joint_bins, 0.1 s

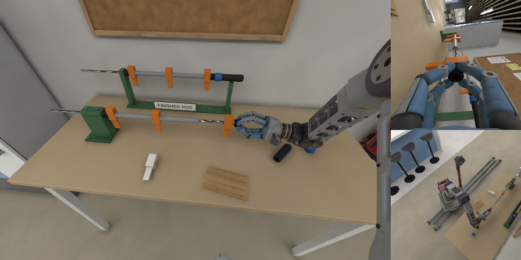R joints -7 57 99 84 92 -151, 796 313 136, -24 97 -1, 8 3 100, 3, tips 19 -8 145, 18 11 146, -18 12 145, -18 -12 146. Torso joints 386. Base. Head 30 44. Camera 292 230 561, 63 35 -69, 49 -87 0

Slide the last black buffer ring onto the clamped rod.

127 128 128 129 128 128 0 128 128 128 128 128 128 128 128 128 128 128 128 128 128 128 128 128 128
